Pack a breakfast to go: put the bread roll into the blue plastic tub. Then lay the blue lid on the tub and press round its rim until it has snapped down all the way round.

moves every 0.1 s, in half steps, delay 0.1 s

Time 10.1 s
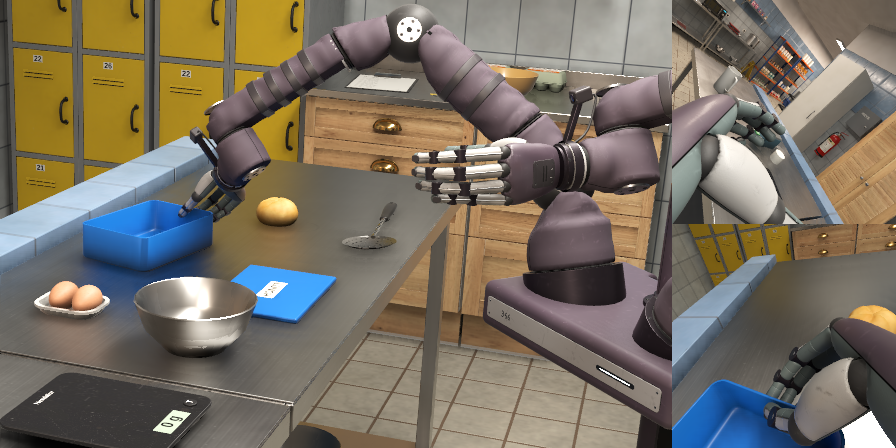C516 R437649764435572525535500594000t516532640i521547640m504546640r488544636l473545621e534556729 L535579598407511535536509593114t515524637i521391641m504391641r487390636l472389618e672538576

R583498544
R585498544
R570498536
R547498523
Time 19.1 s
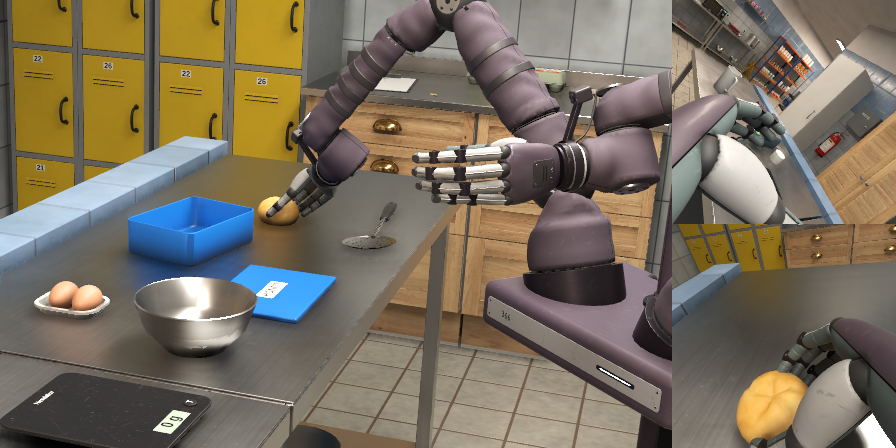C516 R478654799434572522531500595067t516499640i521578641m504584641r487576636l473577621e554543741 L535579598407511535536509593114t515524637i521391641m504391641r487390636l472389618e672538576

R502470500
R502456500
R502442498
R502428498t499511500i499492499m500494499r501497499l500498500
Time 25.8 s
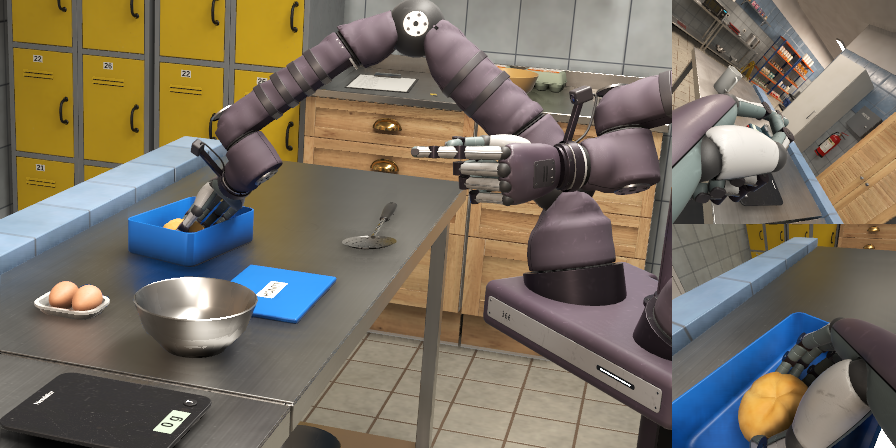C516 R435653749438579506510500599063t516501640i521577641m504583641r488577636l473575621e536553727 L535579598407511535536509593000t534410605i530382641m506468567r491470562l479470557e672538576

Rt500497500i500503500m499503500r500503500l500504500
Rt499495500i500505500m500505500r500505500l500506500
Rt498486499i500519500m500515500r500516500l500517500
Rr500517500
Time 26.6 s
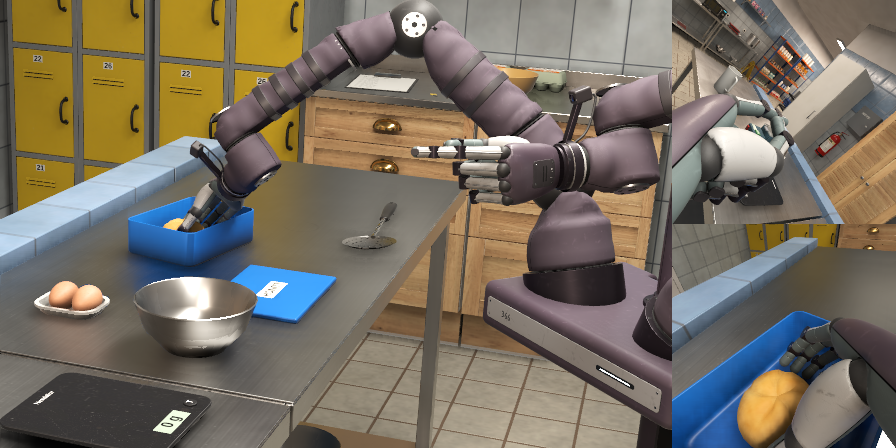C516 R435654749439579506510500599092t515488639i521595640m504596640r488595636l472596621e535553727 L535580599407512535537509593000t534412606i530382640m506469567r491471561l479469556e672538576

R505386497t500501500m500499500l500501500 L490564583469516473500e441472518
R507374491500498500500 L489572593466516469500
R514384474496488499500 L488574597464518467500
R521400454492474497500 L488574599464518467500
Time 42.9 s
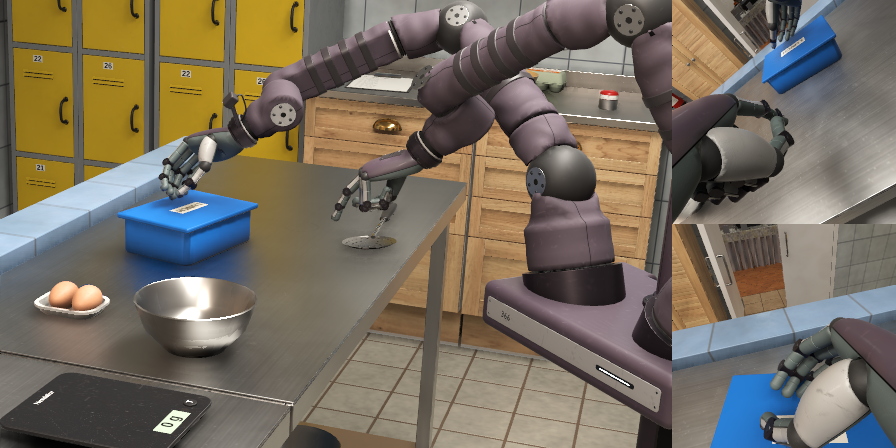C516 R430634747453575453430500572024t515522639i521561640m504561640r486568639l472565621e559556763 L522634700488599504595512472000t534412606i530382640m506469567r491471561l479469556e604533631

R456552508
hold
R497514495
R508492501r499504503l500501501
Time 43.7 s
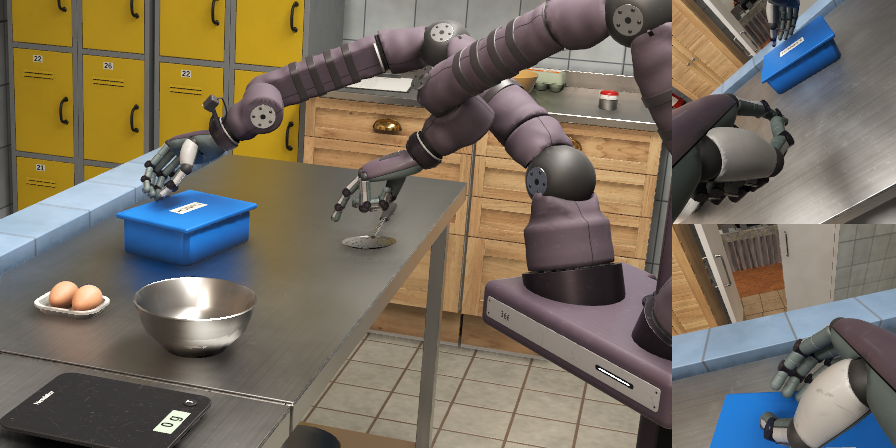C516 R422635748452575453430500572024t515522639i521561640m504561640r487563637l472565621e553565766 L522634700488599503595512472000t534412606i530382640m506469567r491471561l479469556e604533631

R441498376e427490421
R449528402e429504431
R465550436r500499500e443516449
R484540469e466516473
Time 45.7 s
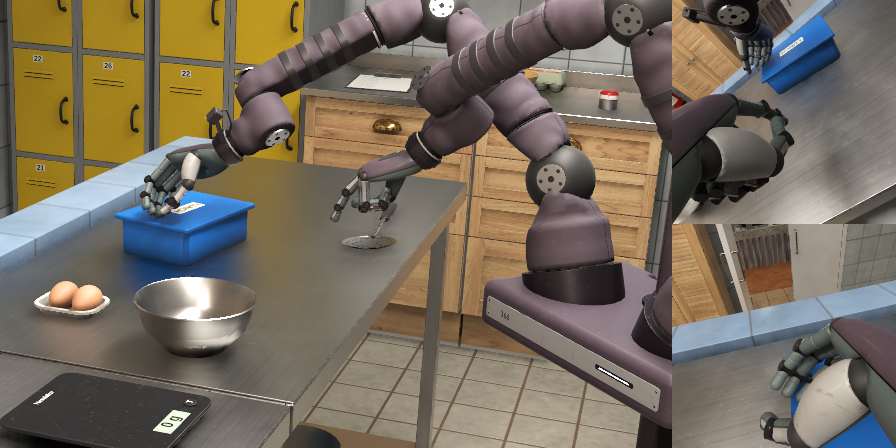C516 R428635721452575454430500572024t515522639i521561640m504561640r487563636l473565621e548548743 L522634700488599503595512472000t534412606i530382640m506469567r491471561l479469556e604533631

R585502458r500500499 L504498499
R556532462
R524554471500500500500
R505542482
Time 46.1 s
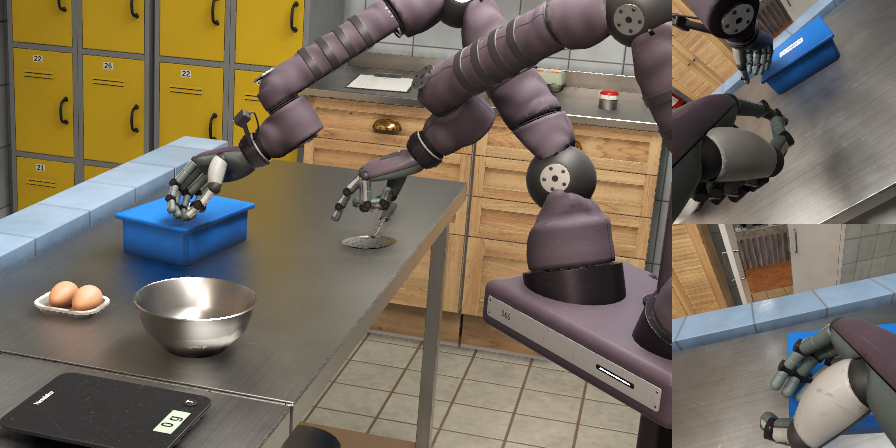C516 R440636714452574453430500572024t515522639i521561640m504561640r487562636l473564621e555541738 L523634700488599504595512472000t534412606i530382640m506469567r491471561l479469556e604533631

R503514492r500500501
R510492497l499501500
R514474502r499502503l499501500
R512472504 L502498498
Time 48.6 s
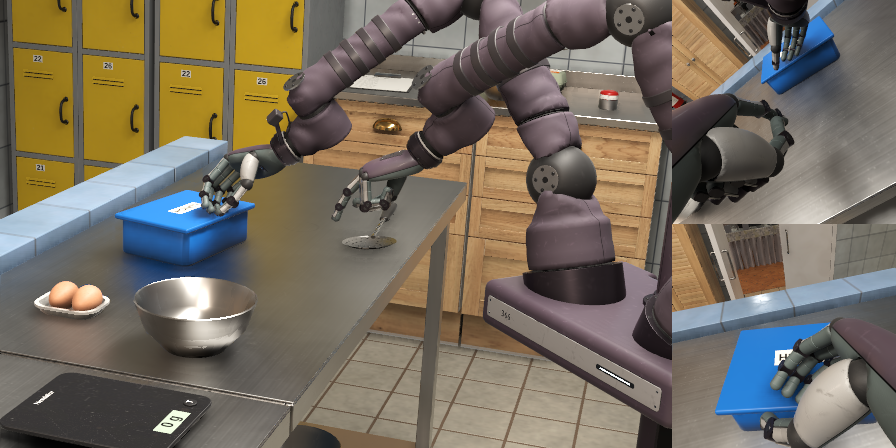C516 R452638734452575454430499571024t515522639i521561640m504561640r488559633l473564620e564538742 L523634700488599503595512472000t534412606i530382640m506469567r491471561l479469556e604533631

R513474510r499505503
R520468527r499505503
R528470542r499504502
R534478555r500499500
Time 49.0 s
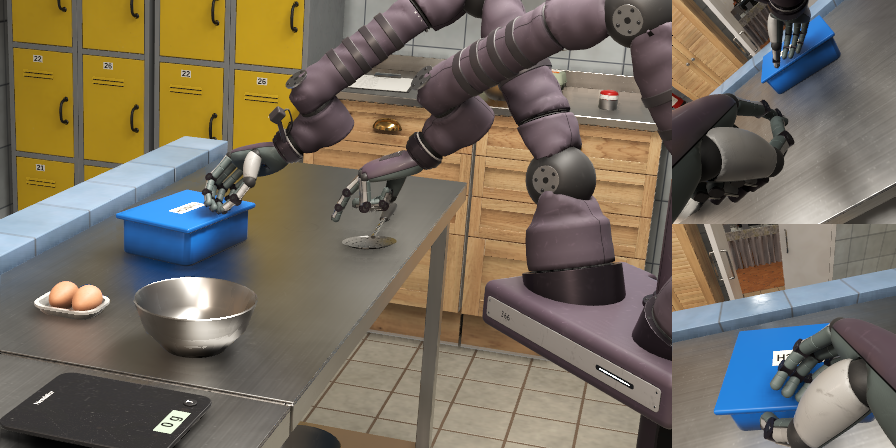C516 R453636735452575454430500572024t515522639i521561640m504561640r487563636l472565621e566536740 L522634700488599503595512472000t534412606i530382640m506469567r491471561l479469556e604533631

R538488562e531492510
R535492566r500498499e530494514
R535496564e528498518
R535500564e527502522
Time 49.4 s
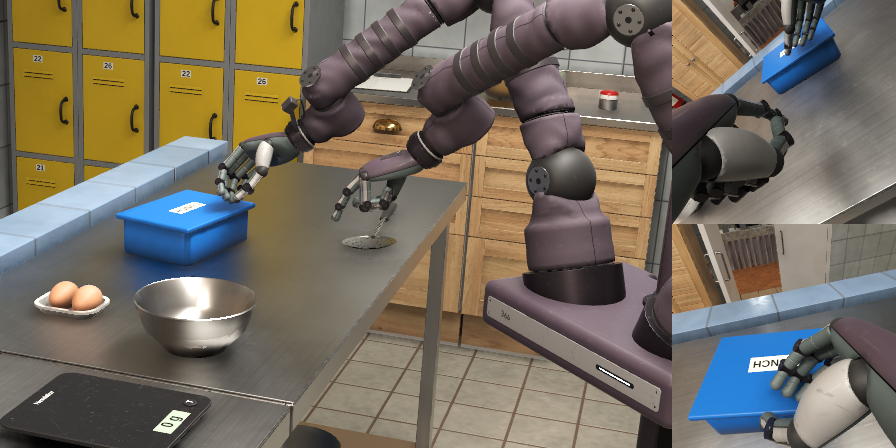C516 R458634745453575453430500572024t515522639i521561640m504561640r487562636l472565621e571534741 L523634700488599504595512472000t534412606i530382640m506469567r491471561l479469556e604533631

R534504561e527504526
R522522542500500502500
R506542517
R498544498
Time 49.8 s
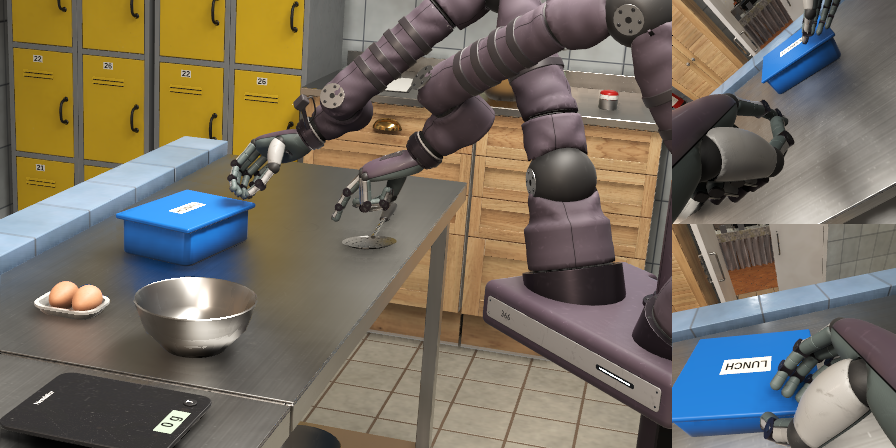C516 R463635754453575453430500572024t515522639i521561640m504561640r487562636l472565621e575535745 L523634700488599503595512472000t534412606i530382640m506469567r491471561l479469556e604533631

R499524496
R508500497
R512480504r499504503l500501501
R500468514r499504503
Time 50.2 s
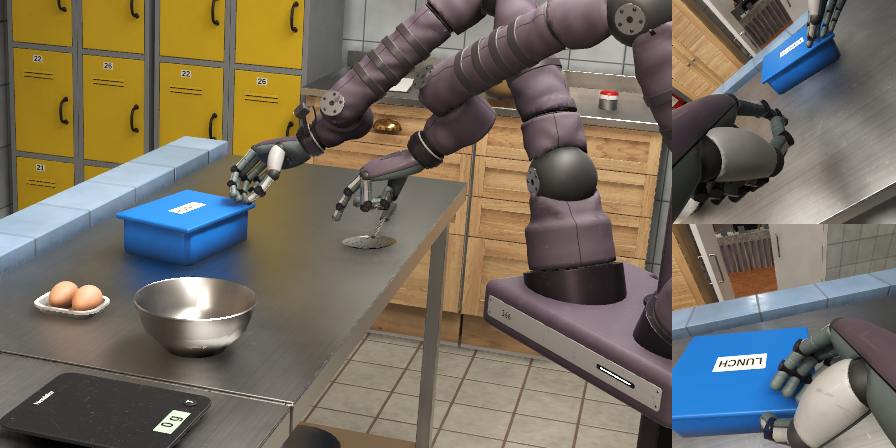C516 R463638755452575454430498571024t515522639i521561640m504561640r488560634l472564620e573536747 L523634700488599504595512472000t534412606i530382640m506469567r491471561l479469556e604533631

R473466533r499503502
R443476542r500501500
R426492548r500499499
R428516536
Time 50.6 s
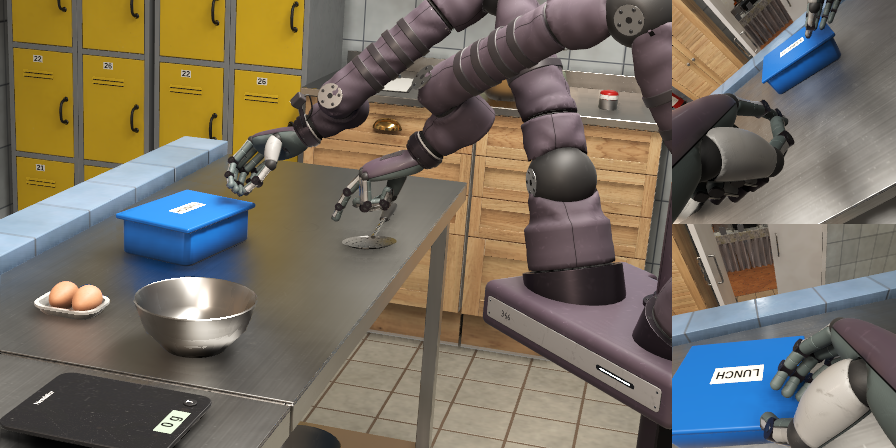C516 R460634759452574453430500572024t515522639i521561640m504561640r487564637l472565621e574537747 L523634700488599504595512472000t534412606i530382640m506469567r491471561l479469556e604533631

R445546516
R470550500
R488528496
R505502497l500501500
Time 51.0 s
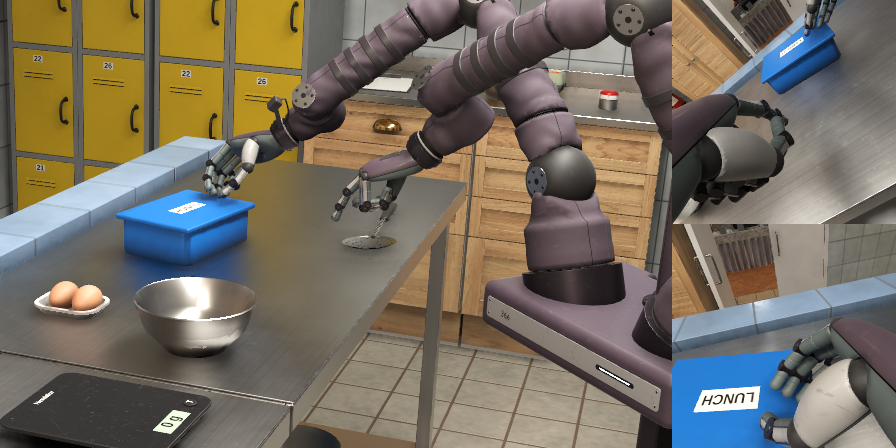C516 R449638764452574453430500571024t515522639i521561640m504561640r488559634l473564621e565542751 L523634700488599504595512472000t534412606i530382640m506469567r491471561l479469556e604533631

R510480501r499505503
R498468514r499505504
R470466528r499505503
R440474536r500501500
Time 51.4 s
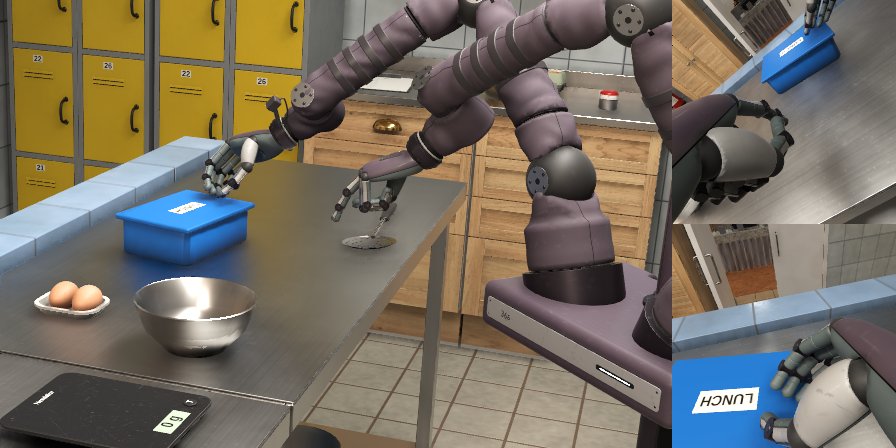C516 R449637764452575453430500571024t515522639i521561640m504561640r487563636l473565621e566542750 L522634700488599503595512472000t534412606i530382640m506469567r491471561l479469556e604533631

R422490539r500499499
R425516530
R444544512
R470550498r500499500
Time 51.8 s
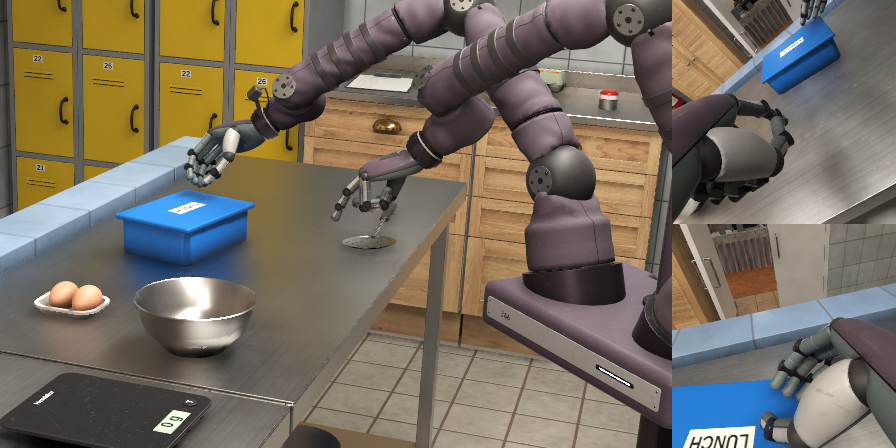C516 R439634770452574453430500571024t515522639i521561640m504561640r487563636l473565621e559547752 L522634700488599504595512472000t534412606i530382640m506469567r491471561l479469556e604533631

R488528496
R505502497
R510480501r499505503
R512472504r499505503
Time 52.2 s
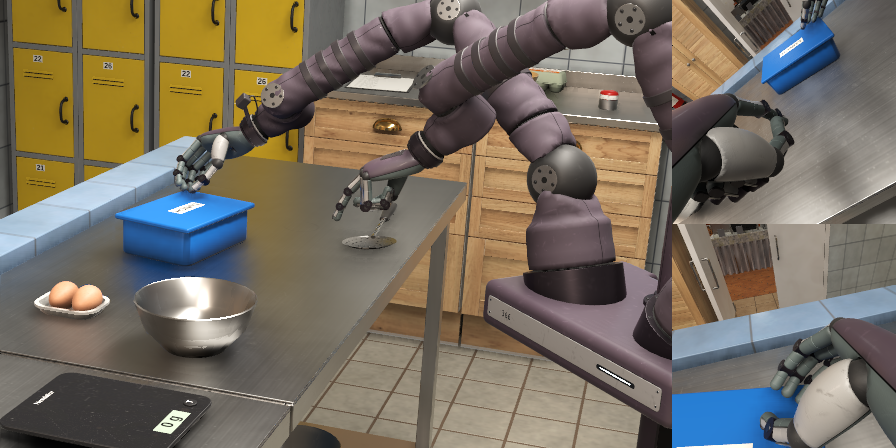C516 R435638771452575454430499572024t515522639i521561640m504561640r488559634l473564620e554550752 L523634700488599504595512472000t534412606i530382640m506469567r491471561l479469556e604533631

R510472503r499505503
R508478501r500501500
Rr500499499
hold
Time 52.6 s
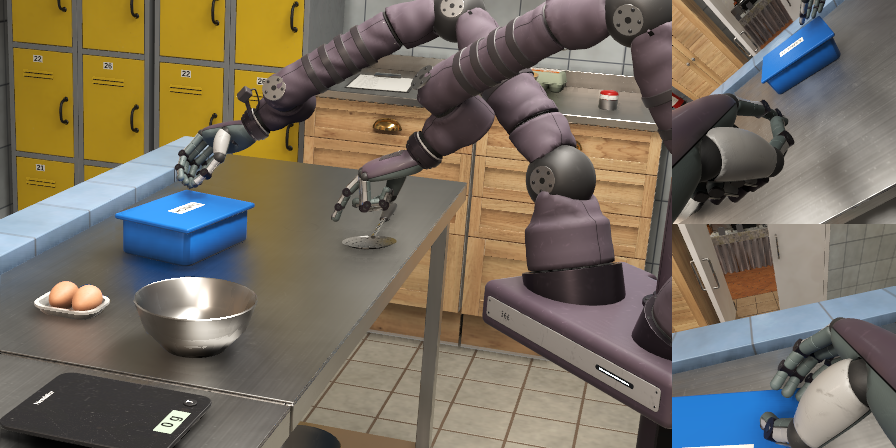C516 R436635771452574453430500571024t515522639i521561640m504561640r487564637l473565621e556549752 L522634700488599503595512472000t534412606i530382640m506469567r491471561l479469556e604533631

hold
hold
R508456497t500488500i500513500m500513500r500512500l500511500
R517416492t500476500i500525500m500518500r501518501l500518501
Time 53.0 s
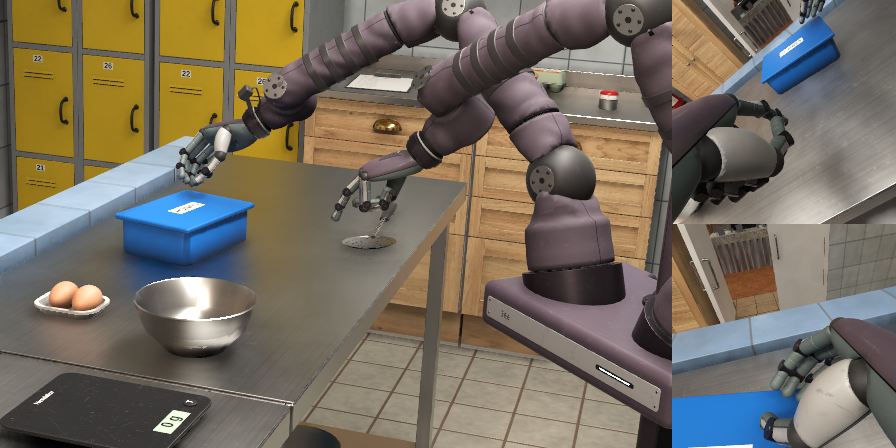C516 R436634771452574453430500572024t515522639i521561640m504561640r487563636l473565621e557548752 L522634700488599504595512472000t534412606i530382640m506469567r491471561l479469556e604533631

R539390483t500474500i500526500m500524500r501524500l500520501
R564390475m500518500r500515500l500518500
R583400468r500510499l500511499
R590412464
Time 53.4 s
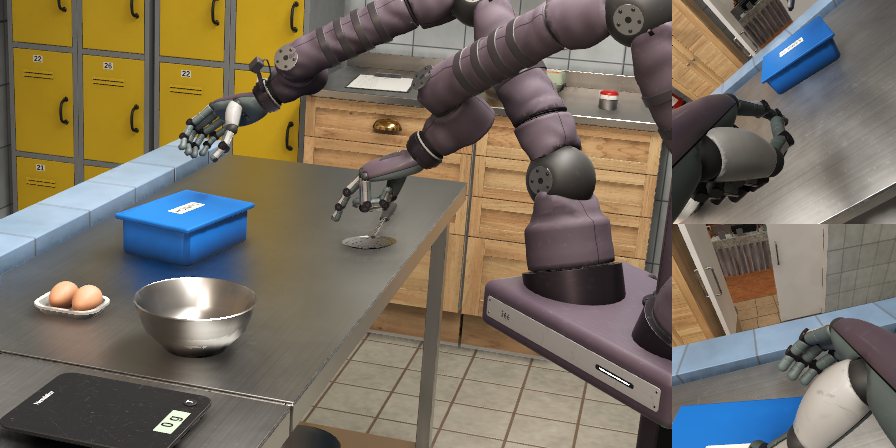C516 R442619769452574454430500572078t515495640i521589640m504587640r488587636l473589622e564541747 L523634700488599503595512472000t534412606i530382640m506469567r491471561l479469556e604533631

R569438470
hold
hold
hold
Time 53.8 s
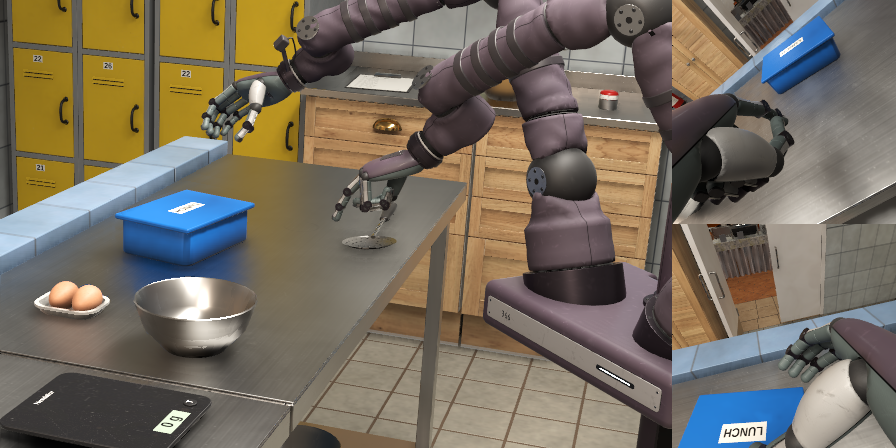C516 R452609765452574454430500572080t515495640i521589640m504590640r488590636l473593621e574532739 L523634700488599504595512472000t534412606i530382640m506469567r491471561l479469556e604533631

hold
hold
hold
hold
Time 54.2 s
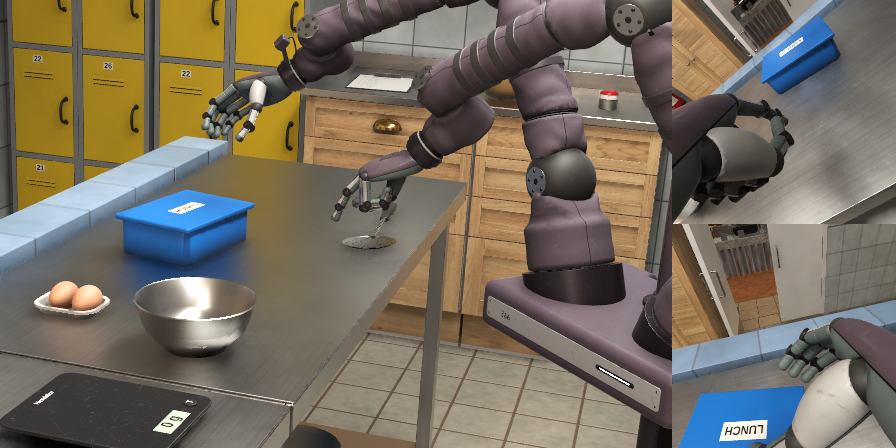C516 R452609765452574453430500571080t515495640i521589640m504590640r488590636l473593621e574532739 L522634700488599503595512472000t534412606i530382640m506469567r491471561l479469556e604533631

hold
hold
hold
hold
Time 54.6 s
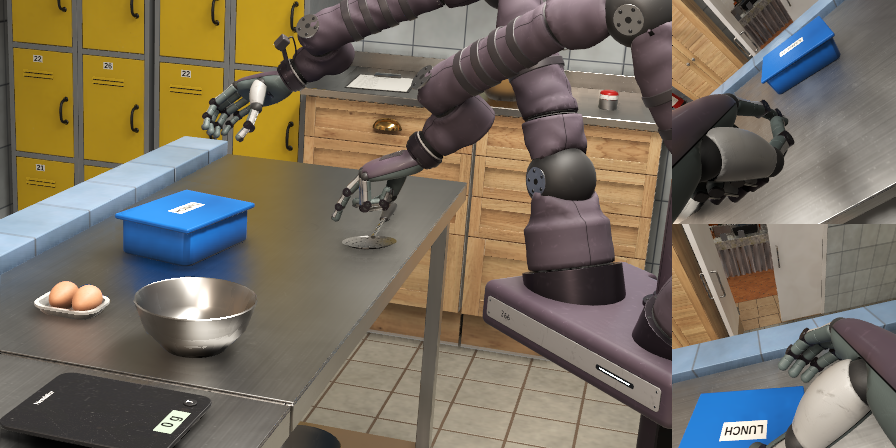C516 R452609765452574453430500571080t515495640i521589640m504590640r488590636l473593621e574532739 L522634700488599503595512472000t534412606i530382640m506469567r491471561l479469556e604533631

done
